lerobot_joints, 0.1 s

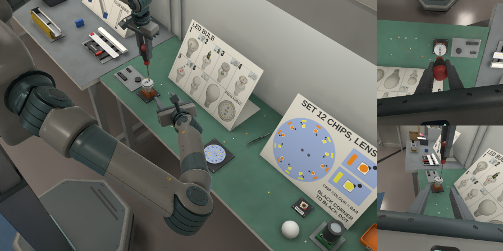R joints 46 72 -76 123 -58 18 -65, 494 -178 230, 31 86 -41, 94 -34 0, 52. L joints 90 23 -97 101 -93 83 -91, 584 54 240, 1 1 -100, -19 98 0, 29. Torso joints 792. Base. Camera -62 -924 1277, 41 45 -79, 74 -67 0
{"right_j1.pos": 46.2, "right_j2.pos": 71.8, "right_j3.pos": -75.7, "right_j4.pos": 123.0, "right_j5.pos": -57.6, "right_j6.pos": 17.8, "right_j7.pos": -64.7, "right_grip.pos": 40, "left_j1.pos": 89.6, "left_j2.pos": 22.6, "left_j3.pos": -96.8, "left_j4.pos": 100.8, "left_j5.pos": -92.5, "left_j6.pos": 83.4, "left_j7.pos": -90.6, "left_grip.pos": 22, "t1.pos": 792.2, "forward.pos": 0.0, "left.pos": 0.0, "turn_left.pos": 0.0}

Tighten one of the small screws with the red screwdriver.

{"right_j1.pos": 46.3, "right_j2.pos": 71.8, "right_j3.pos": -75.7, "right_j4.pos": 123.0, "right_j5.pos": -57.6, "right_j6.pos": 17.8, "right_j7.pos": -64.7, "right_grip.pos": 40, "left_j1.pos": 89.9, "left_j2.pos": 22.8, "left_j3.pos": -96.9, "left_j4.pos": 101.1, "left_j5.pos": -92.4, "left_j6.pos": 83.1, "left_j7.pos": -108.7, "left_grip.pos": 0, "t1.pos": 792.1, "forward.pos": 0.0, "left.pos": 0.1, "turn_left.pos": 0.0}
